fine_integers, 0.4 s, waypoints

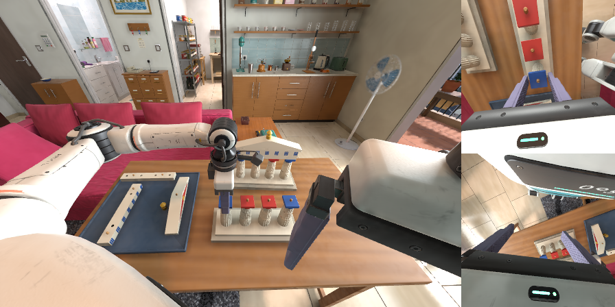R 248 -61 374, 0 0 -100, 1 100 0, 128. L 406 202 156, 0 0 -100, -88 -47 0, 53. Base. Camera 146 41 594, 69 38 -61, 48 -88 0
24797,-6054,37358,-137,-31391,15,12800,40629,20229,15595,-26970,16111,30,5289,0,0,0

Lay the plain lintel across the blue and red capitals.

24780,-6031,37354,-137,-31391,16,12800,40647,20532,19065,-26970,16111,24,5289,-3,4,4
